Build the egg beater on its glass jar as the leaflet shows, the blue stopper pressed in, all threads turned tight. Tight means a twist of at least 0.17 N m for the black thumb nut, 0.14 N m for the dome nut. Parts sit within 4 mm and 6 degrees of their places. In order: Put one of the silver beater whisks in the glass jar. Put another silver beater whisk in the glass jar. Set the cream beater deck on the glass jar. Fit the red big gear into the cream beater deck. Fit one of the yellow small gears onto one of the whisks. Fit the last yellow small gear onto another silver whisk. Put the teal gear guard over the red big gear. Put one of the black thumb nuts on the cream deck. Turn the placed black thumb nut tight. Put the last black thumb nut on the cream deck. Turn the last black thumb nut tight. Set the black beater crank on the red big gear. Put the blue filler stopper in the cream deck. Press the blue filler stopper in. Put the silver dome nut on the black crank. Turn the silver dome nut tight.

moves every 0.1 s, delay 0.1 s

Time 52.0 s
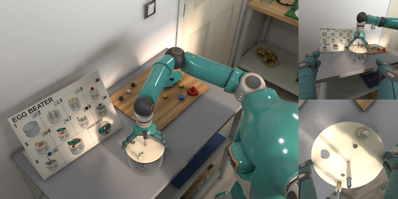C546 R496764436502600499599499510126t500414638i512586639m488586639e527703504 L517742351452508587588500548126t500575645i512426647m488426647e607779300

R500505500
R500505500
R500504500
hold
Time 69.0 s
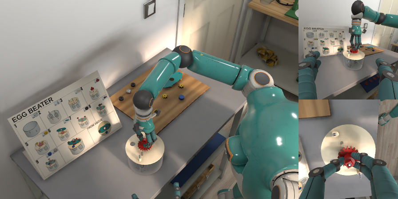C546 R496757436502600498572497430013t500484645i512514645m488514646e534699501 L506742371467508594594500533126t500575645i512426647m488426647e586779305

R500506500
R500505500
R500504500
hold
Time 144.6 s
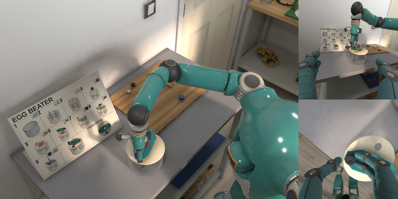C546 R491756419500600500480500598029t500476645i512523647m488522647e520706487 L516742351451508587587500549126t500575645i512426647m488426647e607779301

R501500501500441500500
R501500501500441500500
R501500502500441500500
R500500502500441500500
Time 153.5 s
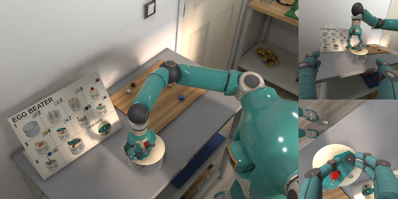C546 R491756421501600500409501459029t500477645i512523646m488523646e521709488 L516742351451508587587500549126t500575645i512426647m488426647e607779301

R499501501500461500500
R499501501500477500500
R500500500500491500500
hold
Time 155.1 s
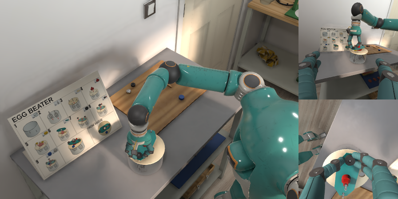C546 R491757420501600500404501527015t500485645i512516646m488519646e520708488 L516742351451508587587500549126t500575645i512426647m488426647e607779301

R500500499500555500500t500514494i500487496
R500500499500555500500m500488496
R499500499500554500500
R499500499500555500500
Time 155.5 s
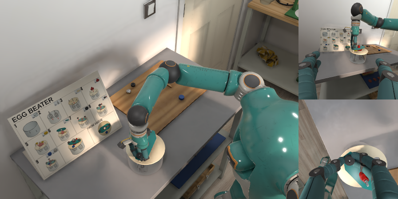C546 R491757419501600500453500588014t500485645i512515646m488517646e520708487 L516742351451508587587500549126t500575645i512426647m488426647e607779301

R499500500500555500500t500512495i500490497m500490497
R499500500500555500500t500510496i500492497m500492497
R499500500500553500500
R499500500500543500500
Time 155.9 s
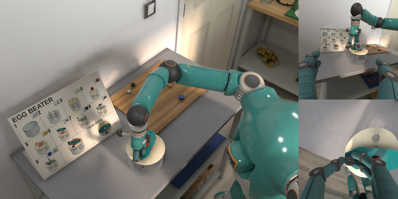C546 R491757419500600500531500595014t500485645i512515646m488517646e520707487 L516742351451508587587500549126t500575645i512426647m488426647e607779301

R499500500500533500500
R499500500500528500500
R499500500500527500500
R499500500500526500500
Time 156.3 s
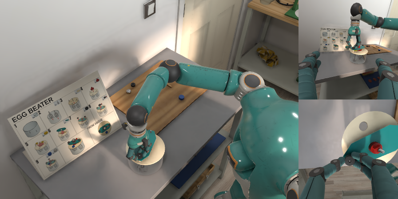C546 R490757419500600500572500569014t500485645i512515646m488518646e520706487 L516742351451508587587500549126t500575645i512426647m488426647e607779301

R499500500500526500500
R499500500500527500500
R500500501500527500500
R500500501500527500500
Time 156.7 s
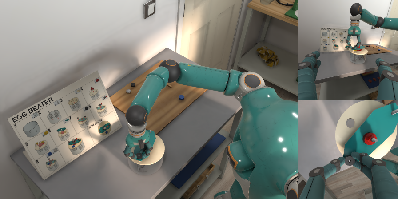C546 R490757420500600500593499536014t500485645i512515646m488518646e521706487 L516742351451508587587500549126t500575645i512426647m488426647e607779301

R500500501500526500500
R499500500500526500500
R500500500500526500500e501495501
R500500500500527500500
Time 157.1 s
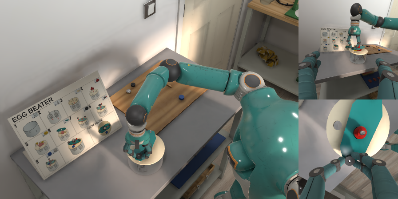C546 R490757420501600501600499497014t500485645i512515646m488517646e521706487 L516742351451508587587500549126t500575645i512426647m488426647e607779301

R500500501500527500500
R500500501500527500500
R500500501500526500500i500491497m500490497
R500500500500526500500
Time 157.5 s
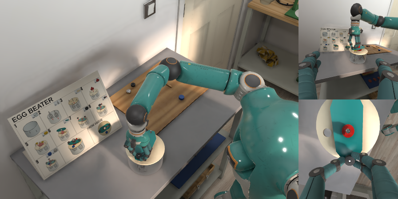C546 R490757420500600501591500459014t500485645i512515646m488518646e521704488 L516742351451508587587500549126t500575645i512426647m488426647e607779301

R500500500500527500500t500511496i500490497
R500500500500527500500t500513494i500489496m500488496
R500500500500525500500t500515494i500488496m500487496
R500500500500519500500i500489496
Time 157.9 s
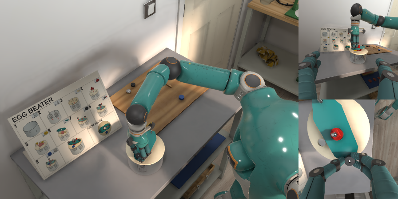C546 R490757421501600501569500427014t500484645i512514646m488518646e521704488 L516742351451508587587500549126t500575645i512426647m488426647e607779301

R500500500500513500500i500490496
R500500500500499500500m500487495
hold
hold
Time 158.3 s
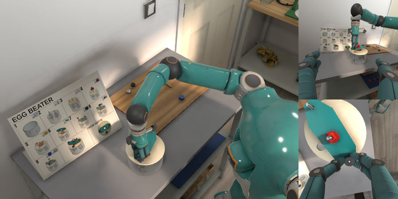C546 R490757421501600501561500421013t500485645i512513646m488518646e521703488 L516742351451508587587500549126t500575645i512426647m488426647e607779301

hold
hold
R499500499500497500500t500513494i500493497m500489496
R499500499500494500500t500505498i500497499m500495499
R499499499500490500500t500499500i500501500m500501500
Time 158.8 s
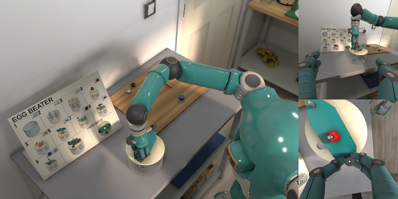C546 R490757421501600501564500423014t500485645i512513646m488518646e521703488 L516742351451508587587500549126t500575645i512426647m488426647e607779301

R498498499500486500500t500498500i500501500m500502500
R497498499500478500500t500497500i500502500m500503500
R497499498500471500500t500497500i500503500m500504500
R498500498500471500500t500494500i500507500m500505500
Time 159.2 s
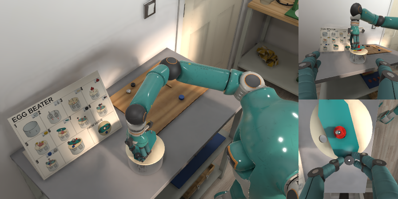C546 R489756420501600501582500442020t500481645i512516647m488520647e521704488 L516742351451508587587500549126t500575645i512426647m488426647e607779301

R499501498500475500500i500507499m500502500
R500501499500485500500i500507499m500501500
R500501500i500503500
hold
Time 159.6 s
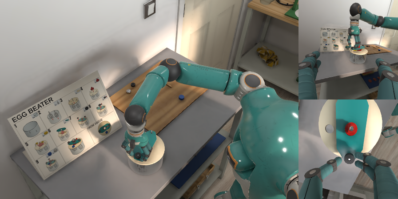C546 R489756420501600501595500469030t500476645i512524646m488523647e521704487 L516742351451508587587500549126t500575645i512426647m488426647e607779301

Ri500499501
Rt500504500i500497500m500496500
Rt500505500i500495500m500495500
R500501501i500495500m500495500
Rt500505500i500495500m500495500
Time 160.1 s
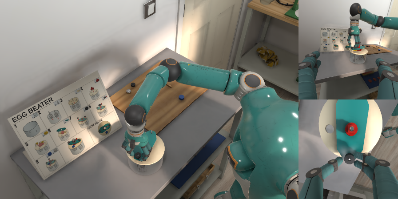C546 R489757420501600501595500468024t500479645i512521647m488520647e521704487 L516742351451508587587500549126t500575645i512426647m488426647e607779301

R500500501t500505500i500495500m500495500
Rt500505500i500495500m500499500
Rt500501500i500499500m500499500
Rt500513494i500490496m500489496
Rt500523488i500481492m500480492
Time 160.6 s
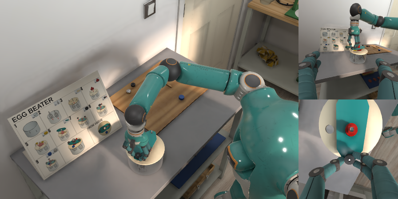C546 R489757420501600501595500468018t500483646i512518647m488518647e521705487 L516742351451508587587500549126t500575645i512426647m488426647e607779301

R500502500t500525487i500480491m500479491
R500502500500501500500t500524487i500479491m500479491
R500502500500505500500t500527485i500477490m500477490
R499502500500509500500t500530482i500475488m500475488
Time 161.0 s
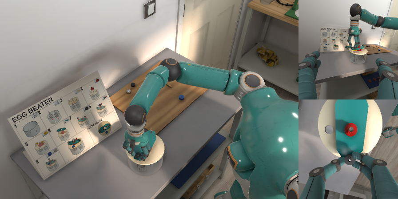C546 R489757420501600501595500468013t500485644i512516646m488515646e521705487 L516742351451508587587500549126t500575645i512426647m488426647e607779301

R499501501500511500500t500531481i500474487m500474487
R500501501500512500500
R500501500500512501500
R500501500500512501500
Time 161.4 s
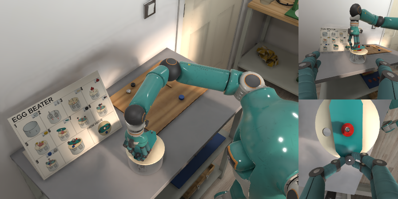C546 R489757420501600500589499454012t500486644i512515646m488515646e521705487 L516742351451508587587500549126t500575645i512426647m488426647e607779301

R500501500500512500500
R500501500500512500500
R500501500500509500500
R500501500500506500500
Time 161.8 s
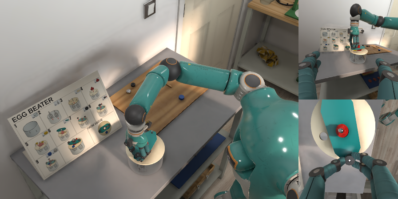C546 R489757421500600500580500440011t500486644i512515645m488514646e521704488 L516742351451508587587500549126t500575645i512426647m488426647e607779301

R500501500500505500500
R500500500500499500500
hold
hold
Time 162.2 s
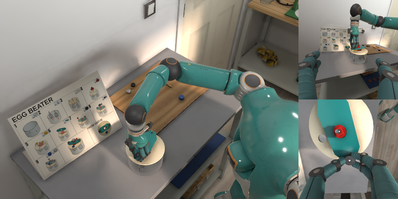C546 R489757421500600500577500437011t500486644i512515645m488514646e521704488 L516742351451508587587500549126t500575645i512426647m488426647e607779301

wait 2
Rt500518491i500486494m500485494
Rt500502500i500498500m500498500
Rt500499500i500501500m500501500
Rt500498500i500502500m500502500
Rt500497499i500504499m500503499
Rt500493500i500507500m500508500
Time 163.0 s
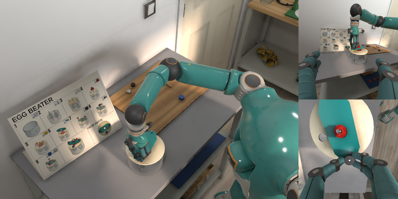C546 R489757421500600500578500438017t500483645i512517646m488517646e521704488 L516742351451508587587500549126t500575645i512426647m488426647e607779301

Rt500491500i500509500m500509500
Rt500493501i500508501m500509501
Rt500495501i500504501m500505501
Rt500498501i500502501m500501500
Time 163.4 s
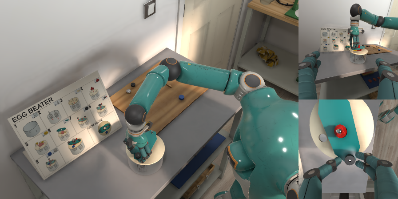C546 R489757421500600500578500437033t500475645i512525646m488525646e521704488 L516742351451508587587500549126t500575645i512426647m488426647e607779301

Rm500499500
hold
R500495500
R500483500i500502501
R499470504500497500500i500500501
R499462512500492500500i500499500
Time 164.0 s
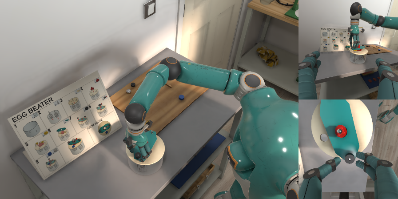C546 R489754421501600500578500437035t500474645i512526647m488525646e521703488 L516742351451508587587500549126t500575645i512426647m488426647e607779301

R498469526500487500500
R497488541500481500500
R497506551500476500500
R496511554500474500500
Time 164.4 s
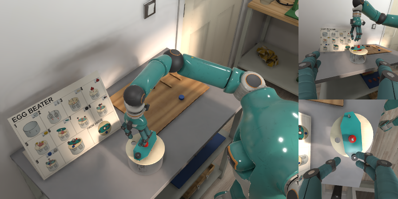C546 R488742431500600500588500453035t500474645i512525647m488525646e524698495 L516742351451508587587500549126t500575645i512426647m488426647e607779301

R496510554500474500500
R496510554500473500500
R496510554501473500500
R496510553501473500500
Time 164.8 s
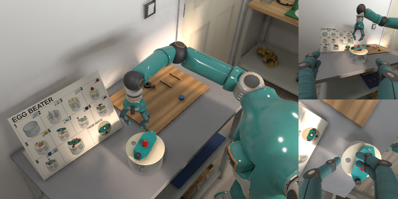C546 R486747454500600500600499490034t500474645i512525647m488525646e531702513 L516742351451508587587500549126t500575645i512426647m488426647e607779301

R496510553500473500500
R496510554500473500500
R496510554500473500500
R496510553500473500500
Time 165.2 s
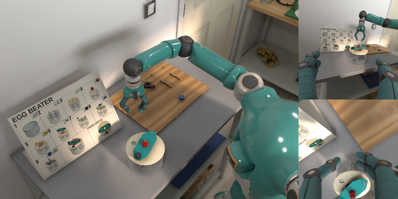C546 R484751478501600500596499529034t500474645i512525647m488525646e540704526 L516742351451508587587500549126t500575645i512426647m488426647e607779301

R496510553500473500500e521498519
R496510553501473501500
R496510554501473501500
R496510554500473500500
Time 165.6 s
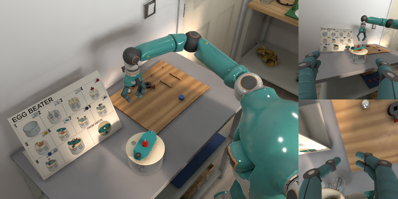C546 R483756501501600500577500564034t500474645i512525647m488525646e549703534 L516742351451508587587500549126t500575645i512426647m488426647e607779301

R496510553500473500500
R496510553500473500500
R496510553501473500500
R496510554501473501500
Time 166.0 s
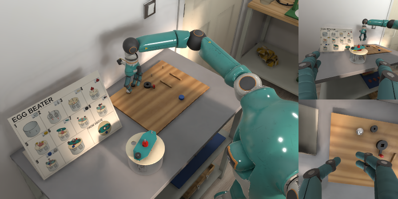C546 R481760524501600500546500589034t500474645i512525647m488525646e554705538 L516742351451508587587500549126t500575645i512426647m488426647e607779301

R496512551500474501500
R497518546500479500500
R498522534501484500500
R498524519501489500500
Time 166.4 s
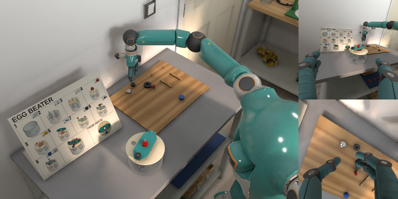C546 R479765545501600499512501599034t500474645i512525647m488525646e553708538 L516742351451508587587500549126t500575645i512426647m488426647e607779301

R499522508501493501500
R500519502
R500512500
R500505499
